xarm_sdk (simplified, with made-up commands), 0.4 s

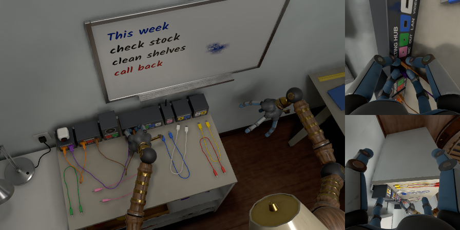R 743 -405 94, 9 49 -86, -59 73 36, 195, tips 0 -110 179, 109 0 179, 0 109 179, -109 0 179. L 868 259 59, 78 8 -62, -36 -75 -55, 31, tips 0 26 179, 21 2 176, -1 -25 178, -29 2 179. Base. Camera 67 357 1755, 44 -17 -88, -29 -96 4
right.set_servo_cartesian([743.5, -404.6, 94.4, 157.7, 20.8, -149.3])
right.set_gripper_position(850)
right.move_thumb(0.0, -109.6, 178.9)
right.move_index(109.4, 0.0, 179.0)
right.move_middle(0.0, 109.4, 179.0)
right.move_ring(-109.4, 0.0, 179.0)
left.set_servo_cartesian([867.8, 258.9, 58.6, -138.4, -33.7, -51.9])
left.set_gripper_position(137)
left.move_thumb(0.0, 25.9, 178.9)
left.move_index(21.0, 1.5, 176.0)
left.move_middle(-1.0, -25.1, 178.0)
left.move_ring(-28.5, 2.0, 178.9)
base.move(0.0, 0.0, 0.0)

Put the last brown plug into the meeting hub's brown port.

right.set_servo_cartesian([743.5, -404.7, 94.3, 157.7, 20.8, -149.3])
left.set_servo_cartesian([847.3, 259.2, 59.2, -137.8, -33.8, -52.4])
left.set_gripper_position(170)
left.move_thumb(0.0, 26.7, 178.8)
left.move_index(42.0, -2.5, 184.0)
left.move_middle(1.9, -31.6, 181.0)
left.move_ring(-26.5, 0.9, 178.9)
base.move(0.2, 0.0, 0.0)
